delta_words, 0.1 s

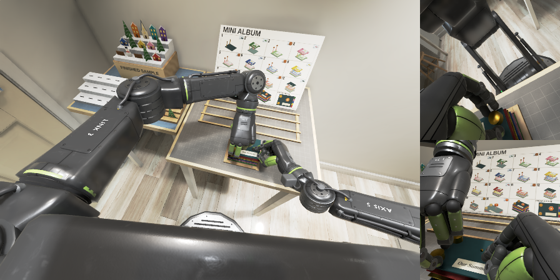R 162 484 274, -61 66 44, 25 -37 90, 0, tips 21 44 80, 17 50 125, 6 44 74, -10 40 66, -22 39 60. L 84 474 280, 0 100 1, 16 -1 99, 21, tips 17 -29 124, 24 -66 125, 6 -64 125, -9 -40 57, -22 -41 51. Base. Head 5 57. Camera 547, 0 83 55, 100 0 0

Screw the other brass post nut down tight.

R down 2 tipaway 0t500500500i499503500m500500500r500500500l500500500 L up 1 away 1 ccw 27 open 1t500501500i500499500m500498500r500500500l501500500 B500500500
